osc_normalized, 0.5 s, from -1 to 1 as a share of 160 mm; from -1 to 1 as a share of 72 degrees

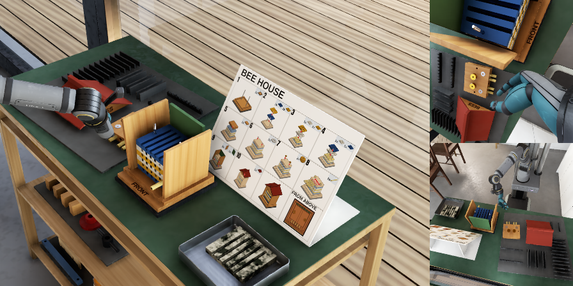R 582 -78 153, 50 82 -28, 1 -33 -94, 8, tips 13 25 104, 13 54 106, 5 37 62. Base. Camera -79 -1334 1131, 51 61 -60, 78 -63 1

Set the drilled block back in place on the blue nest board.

[0.139, 0.270, -0.420, -0.018, 0.164, -0.508, 0.80, 0.000, 0.000, 0.000, 0.000, 0.000, 0.000, 0.000, 0.000, 0.000, 0.000, 0.000, 0.000]
